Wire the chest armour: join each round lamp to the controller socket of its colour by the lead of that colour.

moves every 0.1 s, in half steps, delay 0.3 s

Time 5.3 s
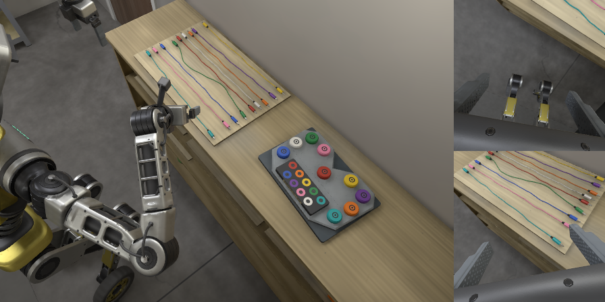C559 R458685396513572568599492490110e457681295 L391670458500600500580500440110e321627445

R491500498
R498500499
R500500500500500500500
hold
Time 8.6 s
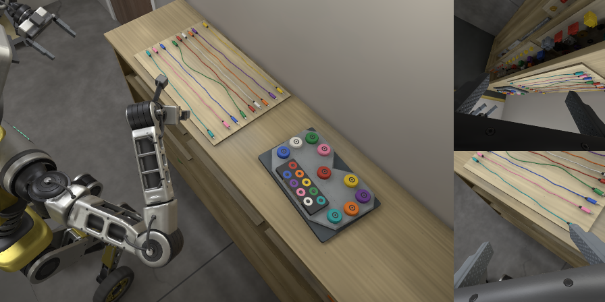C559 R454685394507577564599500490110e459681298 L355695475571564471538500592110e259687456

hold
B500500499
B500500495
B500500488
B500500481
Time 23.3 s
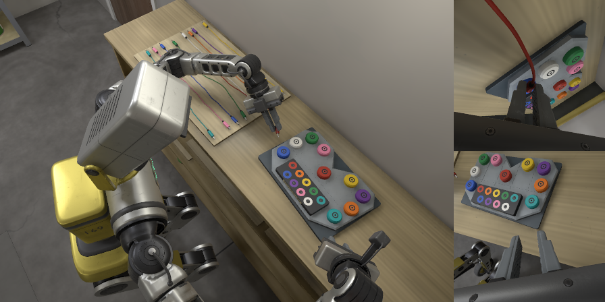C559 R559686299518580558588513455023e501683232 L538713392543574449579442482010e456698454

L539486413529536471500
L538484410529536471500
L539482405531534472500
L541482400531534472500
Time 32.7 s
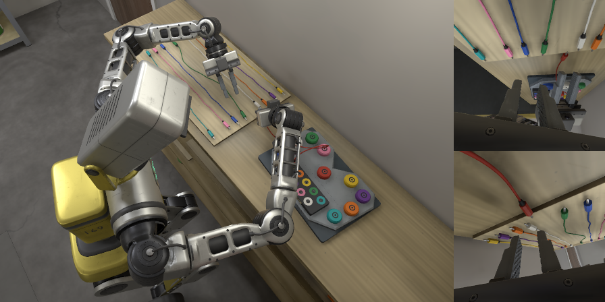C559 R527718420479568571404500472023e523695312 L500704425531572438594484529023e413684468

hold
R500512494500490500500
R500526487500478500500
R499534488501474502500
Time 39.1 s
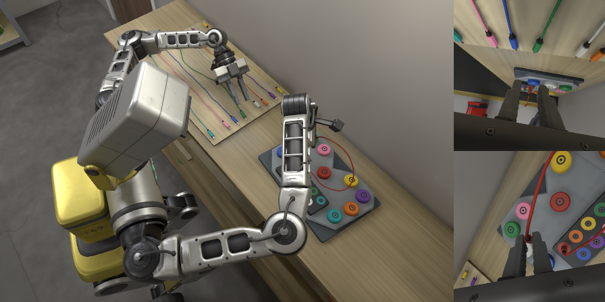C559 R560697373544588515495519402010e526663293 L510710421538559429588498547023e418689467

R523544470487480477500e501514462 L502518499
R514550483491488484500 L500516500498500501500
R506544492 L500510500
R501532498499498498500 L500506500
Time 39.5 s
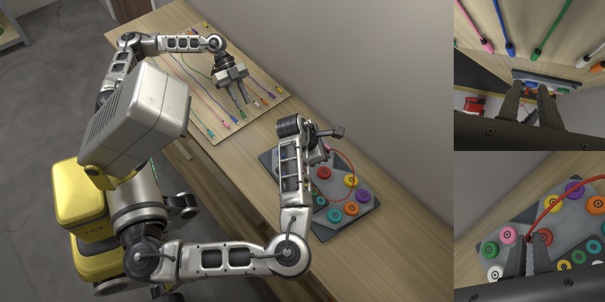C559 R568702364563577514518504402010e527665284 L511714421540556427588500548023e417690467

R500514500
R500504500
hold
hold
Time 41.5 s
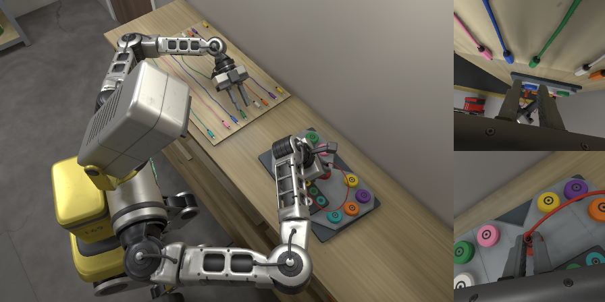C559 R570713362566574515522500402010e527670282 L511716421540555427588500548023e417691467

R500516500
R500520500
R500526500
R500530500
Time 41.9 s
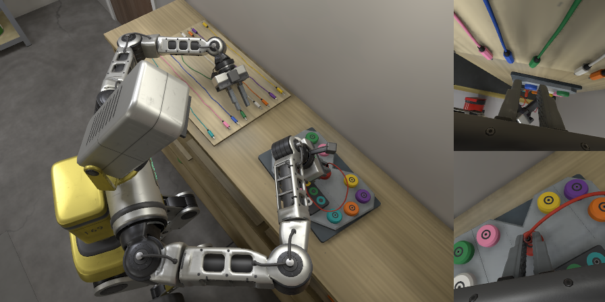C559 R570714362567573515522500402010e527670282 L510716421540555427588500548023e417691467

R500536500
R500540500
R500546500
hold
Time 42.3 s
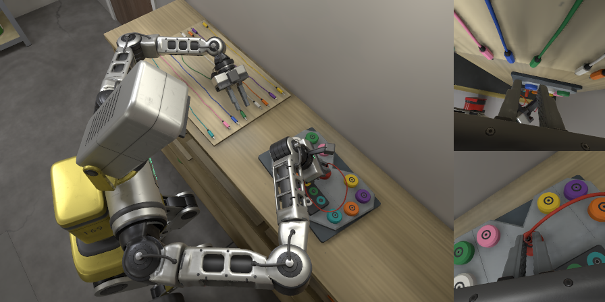C559 R570714362568571515522500402010e527671282 L510716421540555427588500548023e417691467

R502548499
R504504501501500502500
hold
hold
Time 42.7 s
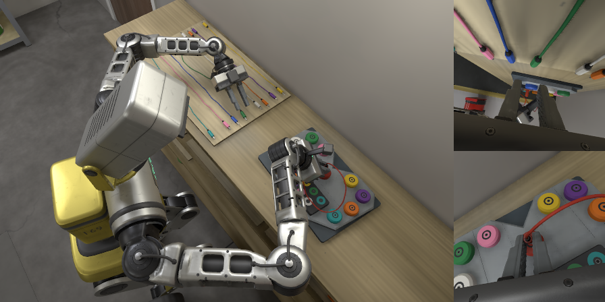C559 R569714362570570516521500402010e527671282 L510716421540555427588500548023e417691467

L500498500
R500504500498500501500
hold
R500506500
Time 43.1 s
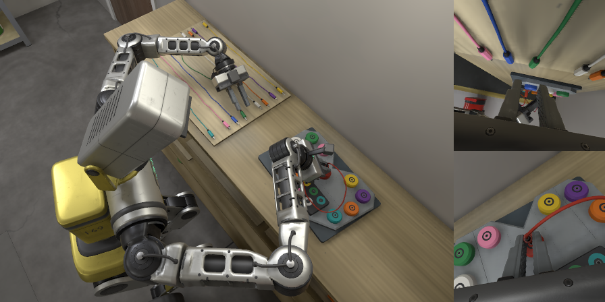C559 R570714362569570516521501402010e527671281 L510716421540555427588500548023e417691467

hold
R500508500
hold
R502510499
hold
R499510498
hold
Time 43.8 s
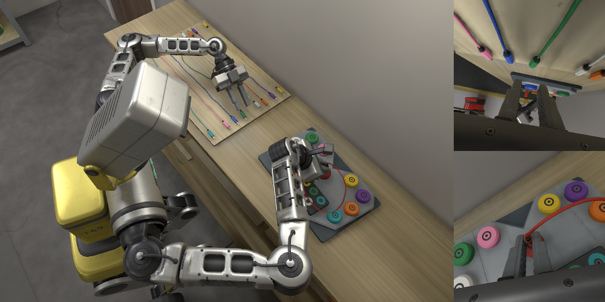C559 R570714362570570516521500402010e527671282 L510716421540555427588500548023e417691467

R501510502
hold
hold
hold
R502508501
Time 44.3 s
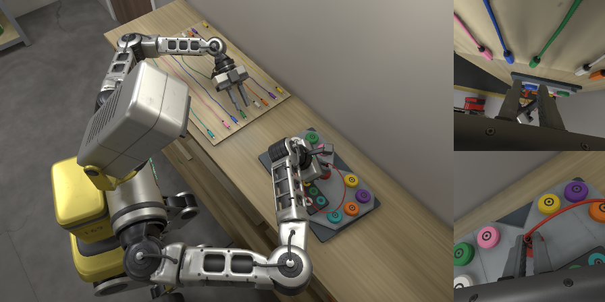C559 R570714362570570515521500402010e527671282 L510716421540555427588500548023e417691467

R504508501
hold
R504508499
R503508497
R503510495
R501510496
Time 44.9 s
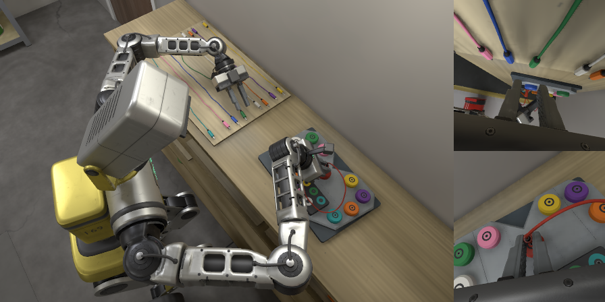C559 R570714362569570515521500402010e527671282 L510716421540555427588500548023e417691467

R498510494
hold
hold
R495510497
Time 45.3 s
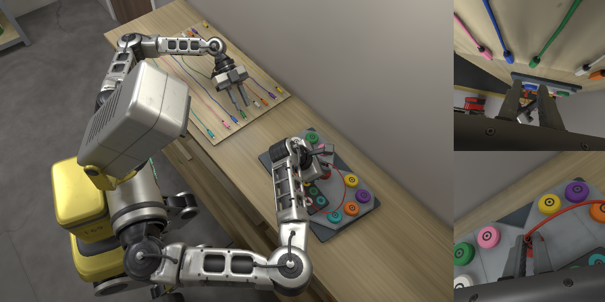C559 R570714362570570516522501402010e527672281 L510716421540555427588500548023e417691467

hold
R496510499
R497510503
R495510504
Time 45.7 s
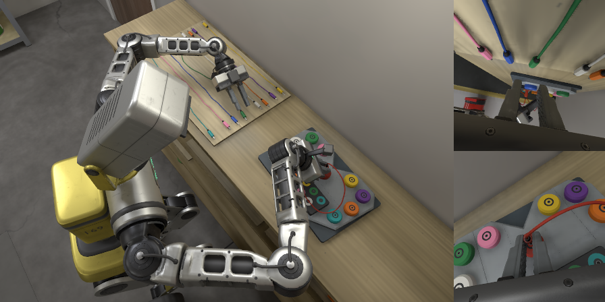C559 R570714362570569516521501402010e527672281 L511716421540555427588500548023e417691467

R497510505
R498510509
hold
R502510508
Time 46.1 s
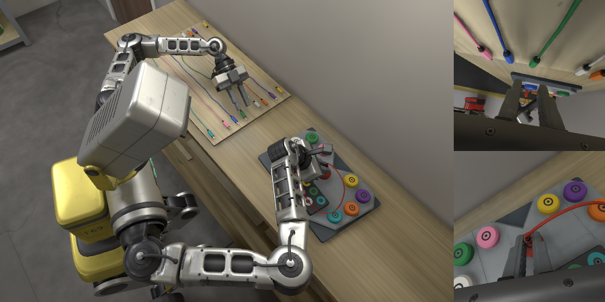C559 R570714362570570515521500402010e528672282 L511716421540555427588500548023e417691467

hold
R507508504
R506508500
R507508496
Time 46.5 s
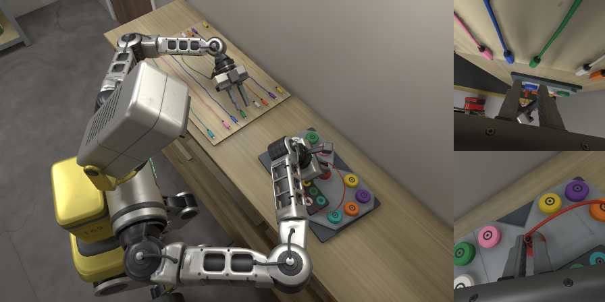C559 R570714363570570515521500402010e528672283 L510716421540555427588500548023e417691467

hold
R504510493
R503510491
R502510487
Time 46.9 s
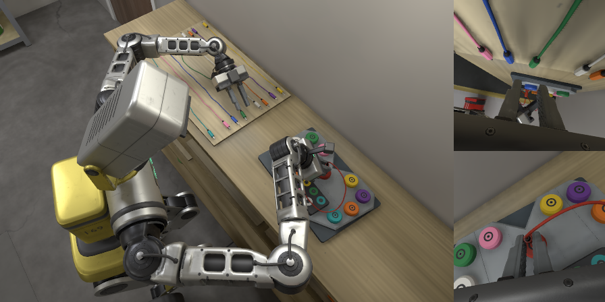C559 R570714363569570516522501402010e528672282 L510716421540555427588500548023e417691467

hold
R501510489
R498510492
R496512495
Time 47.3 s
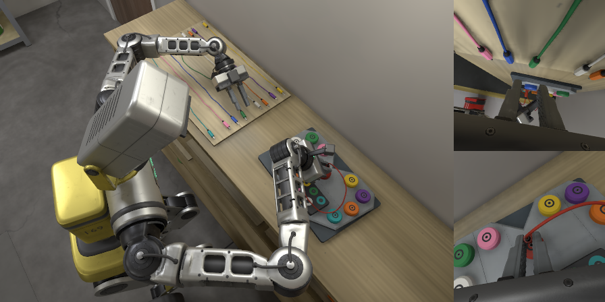C559 R571714362570570517522501402010e527672281 L510716421540555427588500548023e417691467

R495512497
R493512498
R491512498
R490512501
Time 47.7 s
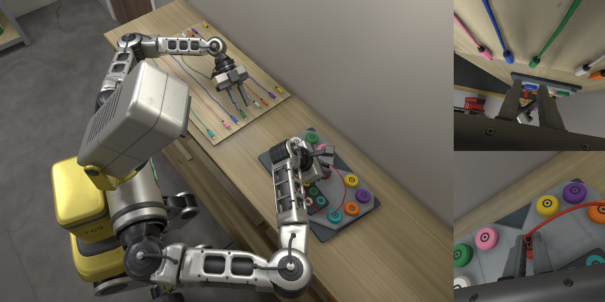C559 R571714361570569516522501402010e527672280 L511716421540555427588500548023e417691467

R488512501
R491512505
R492512507
hold
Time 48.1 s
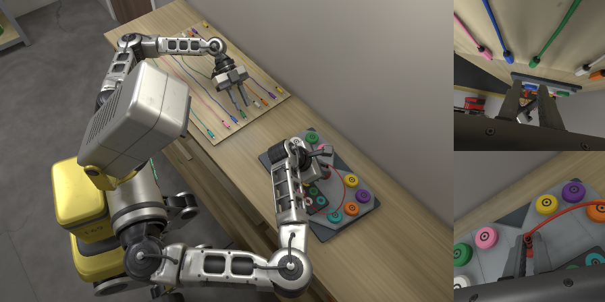C559 R570714361571569515521500402010e527672281 L511716421540555427588500548023e417691467

R492510509
R495512510
R502508506
R501504502
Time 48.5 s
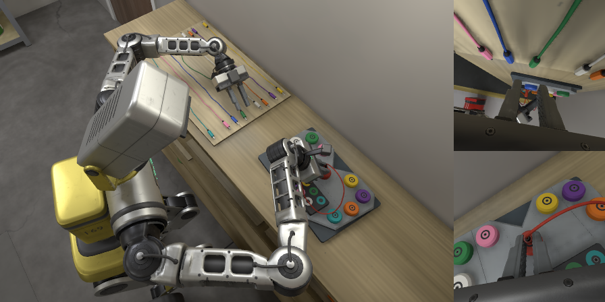C559 R569714362570570515521500402011e528672282 L511716421540555427588500548023e417691467

R500506500
R500510500500500500500
R500512500
R500514500
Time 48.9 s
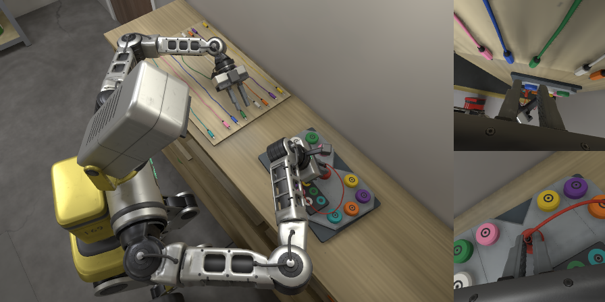C559 R569715362569570515521500402010e528672282 L511716421540555427588500548023e417691467

R502516499499500502500
R502520499
R502522499
R501524498498500501500
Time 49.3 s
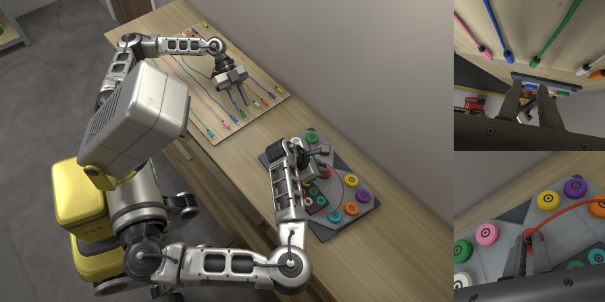C559 R569715362570570515521500402010e528673282 L510716421540555427588500548023e417691467

hold
R501526498497502503500
hold
hold
R501522498
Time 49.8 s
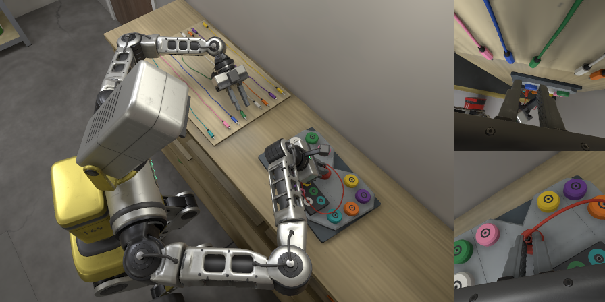C559 R569715362571568515521499402010e528673282 L510716421540555427588500548023e417691467

R501518496
R501516496
R499514496
R499512498
hold
R499510498
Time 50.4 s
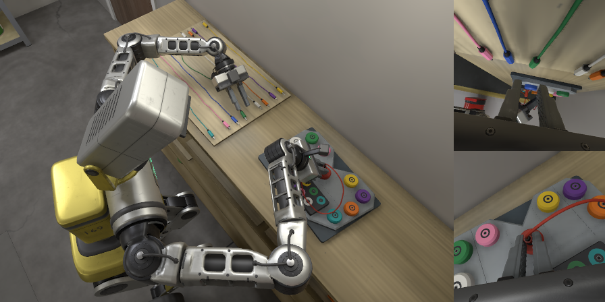C559 R569715362572568514520499402010e528673282 L510716421540555427588500548023e417691467

R502510499
R501510498
hold
R503510495
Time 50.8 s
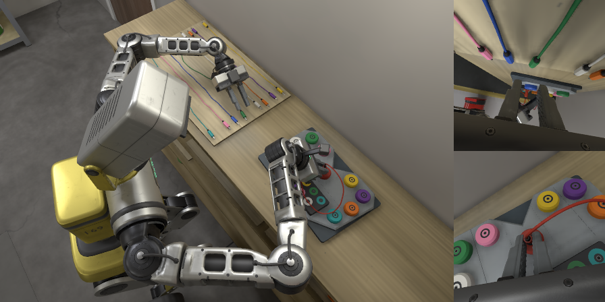C559 R569715362571569514520499402010e528673282 L510716421540555427588500548023e417691467

hold
R502508493
R500510492
hold
hold
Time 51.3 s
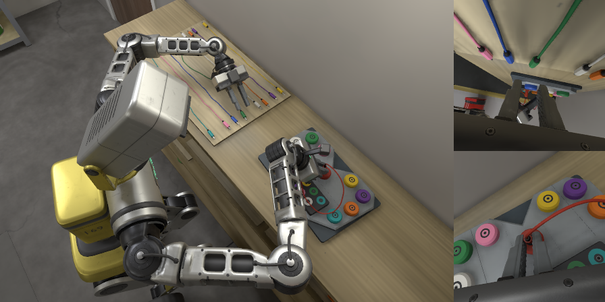C559 R569715362571569514520499402010e528673282 L510716421540555427588500548023e417691467

R497510490
R495510491
R493510492
R494510493
R497510497496500501500
R498510499496498501500
R501510502497496503500
R503510503
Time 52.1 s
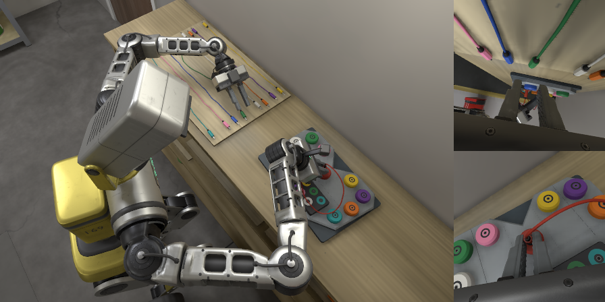C559 R569715362571569515521499402010e528673282 L511716421540555427588500548023e417691467

hold
R505510503
hold
R502508501500500500500
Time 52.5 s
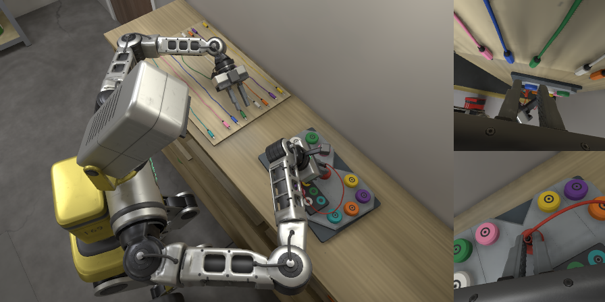C559 R569715362570570515522498403010e528673282 L510716421540555427588500548023e417691467

R503508503
R504508505
R506508507
hold
R507508508
hold
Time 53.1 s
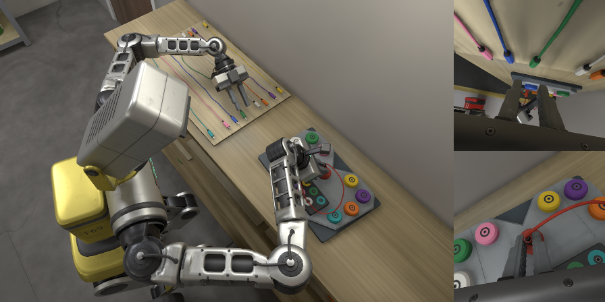C559 R569715362570570514522497402010e528673283 L510716421540555427588500548023e417691467

R503508503501500502500
R501510502
R500512500499500502500
R500514500497500503500
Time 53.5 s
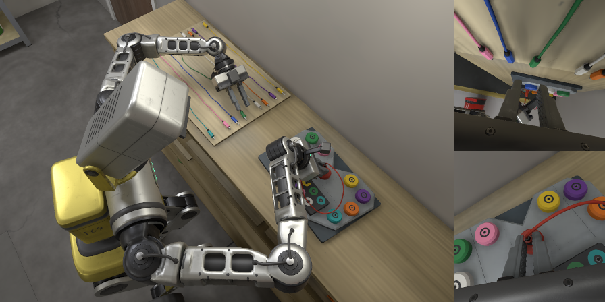C559 R569715362570570513521497402010e528673283 L510716421540555427588500548023e417691467

R500516500497502503500
R500520500
R499522498
R499524498499500502500
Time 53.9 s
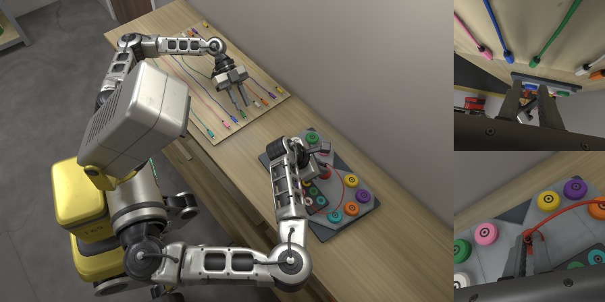C559 R569715362570570512521496402010e528673284 L510716421540555427588500548023e417691467

R501526498
hold
hold
R501528498497500503500
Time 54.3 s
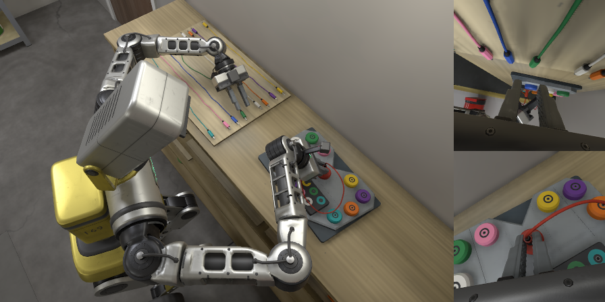C559 R569715362571570512520496402011e528673284 L510716421540555427588500548023e417691467

R502502501500500500500
hold
hold
hold
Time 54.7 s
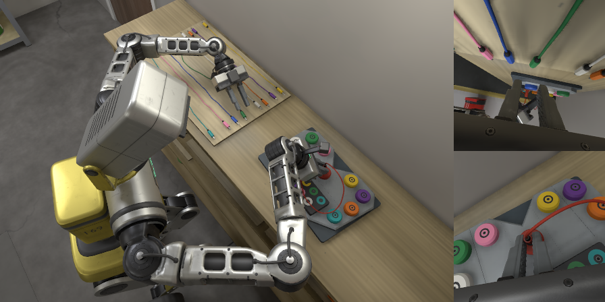C559 R569715362571569512520496402010e528673284 L510716421540555427588500548023e417691467

hold
R502510499
R502518499
R502524499
R502532501
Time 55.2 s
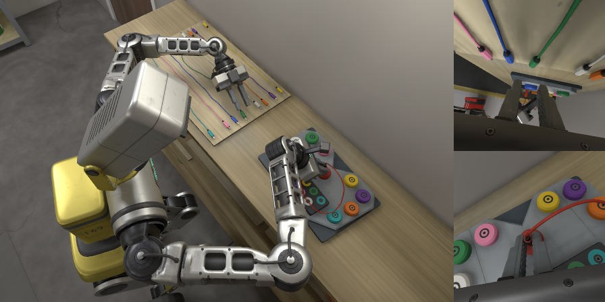C559 R569715362571569512520496402010e528673284 L510716421540555427588500548023e417691467

R502540499
R502546499
R502548499
hold
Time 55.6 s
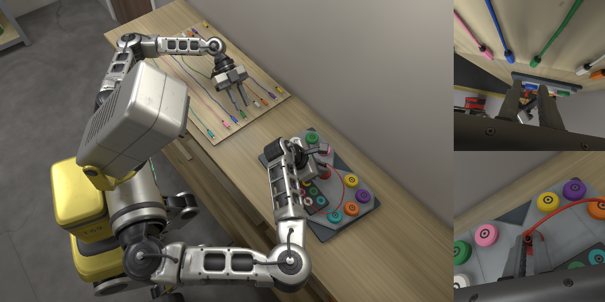C559 R569715362573567513520497402011e528674283 L510716421540555427588500548023e417691467

hold
R500554500
R500558500
R500558500
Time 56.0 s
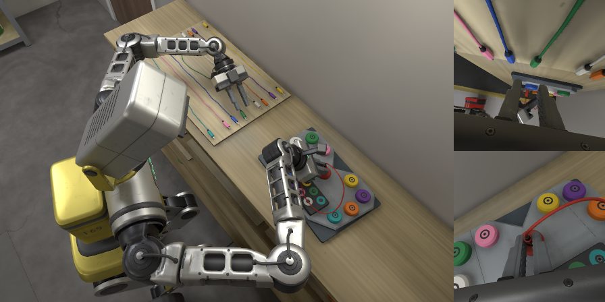C559 R569715362574566513519497402010e528674283 L510716421540555427588500548023e417691467

hold
hold
hold
R500544500
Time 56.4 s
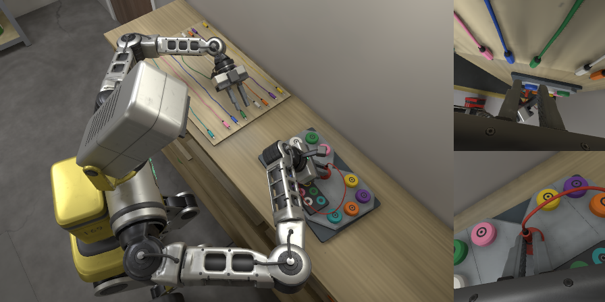C559 R569717362573567513520498402011e528676283 L510716421540555427588500548023e417691467

R500548500
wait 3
R500554500
R500558500
hold
hold
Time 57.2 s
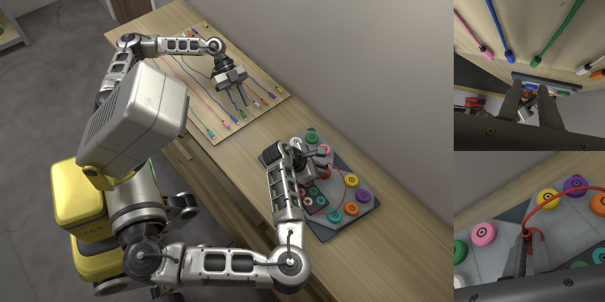C559 R569717362574566513519498402011e528676283 L510716421540555427588500548023e417691467

hold
R500534500493498511510
R500514500493498511508e500490506
R500506506
R502500506
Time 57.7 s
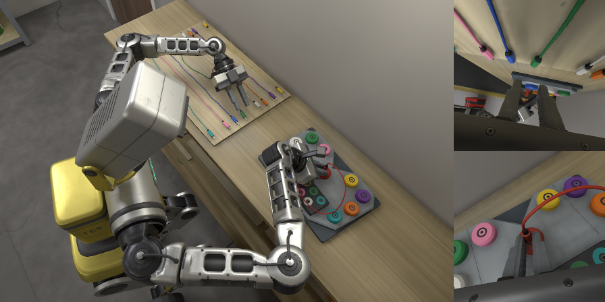C559 R569717362574567512519497402018e528676283 L510716421540555427588500548023e417691467

R502492501
R502486499
R500488500
hold
